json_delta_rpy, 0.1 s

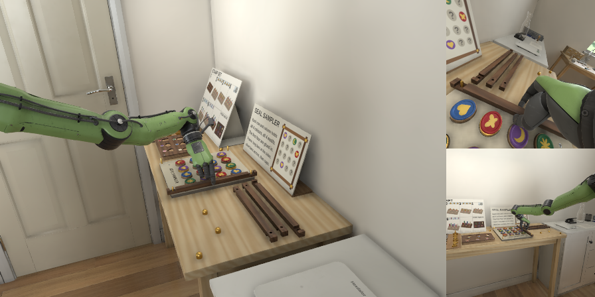R 357 -678 32, 4 -17 -98, -97 -24 1, 8, tips 16 32 123, 15 66 125, 6 44 66, -10 37 58. Base. Camera -645 -731 561, 92 1 -39, -2 -100 -7

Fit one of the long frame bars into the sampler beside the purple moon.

{"arm": {"position": {"x": 0.5, "y": -1.3, "z": 8.7}, "rotation": {"roll": 1.1, "pitch": 0.2, "yaw": 0.8}, "grip": 0.12, "index": {"index_x": 0.1, "index_y": -1.4, "index_z": 0.2}}}
